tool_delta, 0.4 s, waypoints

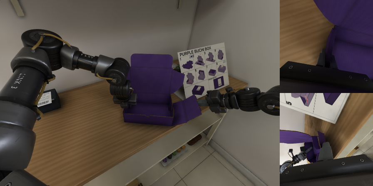R 283 423 468, -61 58 53, 65 76 -8, 0. L -65 476 509, 6 90 44, 99 -1 -12, 9. Base. Head 23 37. Camera 504, 0 61 80, 100 0 0

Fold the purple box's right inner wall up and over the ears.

R500498500501500501504 L500500501501502500498
